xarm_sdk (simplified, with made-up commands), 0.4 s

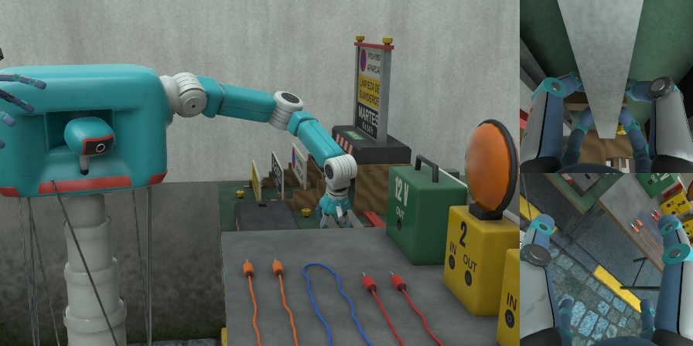R 340 -118 1133, 13 78 -61, 98 -19 -3, 126, tips 0 -73 123, 72 0 123, 0 72 123, -72 0 123. L 143 666 737, -40 10 -91, 45 -85 -29, 38, tips 0 25 122, 27 0 122, 0 -26 122, -25 0 122. Base. Camera 1538 -33 1300, -91 32 -25, 33 95 0
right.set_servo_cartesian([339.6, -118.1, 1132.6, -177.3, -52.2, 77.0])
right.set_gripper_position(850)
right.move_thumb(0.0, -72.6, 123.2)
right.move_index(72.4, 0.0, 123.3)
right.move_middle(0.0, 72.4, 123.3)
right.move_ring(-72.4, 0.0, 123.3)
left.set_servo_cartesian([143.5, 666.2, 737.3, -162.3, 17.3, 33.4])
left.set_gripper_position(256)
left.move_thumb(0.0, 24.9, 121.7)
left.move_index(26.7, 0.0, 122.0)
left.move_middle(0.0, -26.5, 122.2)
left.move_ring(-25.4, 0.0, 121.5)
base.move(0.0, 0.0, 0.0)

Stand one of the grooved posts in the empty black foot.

right.set_servo_cartesian([339.6, -118.3, 1132.6, -177.3, -52.2, 77.0])
left.set_servo_cartesian([143.5, 661.3, 789.4, -165.8, 19.6, 24.1])
left.set_gripper_position(155)
left.move_thumb(0.0, 0.0, 107.9)
left.move_index(-9.5, 0.0, 100.0)
left.move_middle(0.0, 10.7, 98.9)
left.move_ring(9.1, 0.0, 99.7)
